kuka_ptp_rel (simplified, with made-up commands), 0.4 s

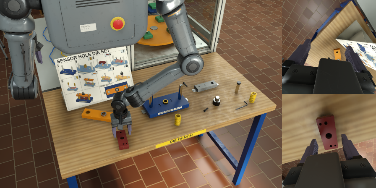R joints -13 26 -78 91 15 -62 69, 32 -71 66, 0 0 -100, -7 -100 0, 64. L joints -6 9 -3 115 28 -110 17, 380 299 317, 0 0 -100, 63 -77 0, 94. Torso joints 786. Base. Camera -938 119 1144, 73 -22 -64, -29 -96 0

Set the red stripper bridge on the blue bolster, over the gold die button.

R: PTP_REL {A1 -0.12, A2 -0.24, A3 0.32, A4 -1.02, A5 -0.37, A6 0.79, A7 0.11}
L: PTP_REL {A1 -0.03, A2 -0.03, A3 -0.05, A4 0.00, A5 0.01, A6 0.03, A7 0.04}
